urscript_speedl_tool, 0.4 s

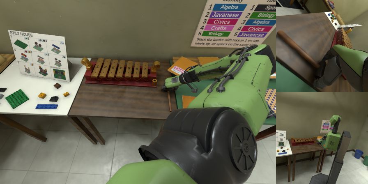R 204 659 521, 1 96 29, -100 0 4, 45, tips 15 6 125, 15 87 126, 6 44 74, -10 40 66. Base. Head -46 53. Camera 680, 0 80 60, 100 0 0

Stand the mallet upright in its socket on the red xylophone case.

speedl(in_tool([0.001, -0.001, -0.004, 0.00, 0.00, 0.00]), a=5)
rq_move(145)
set_thumb([0.000, 0.007, 0.000])
set_index([0.000, -0.010, 0.000])
set_middle([0.000, 0.000, 0.000])
set_ring([0.000, 0.000, 0.000])
set_base([0.000, 0.000, 0.000])
set_head([0.00, 0.00])
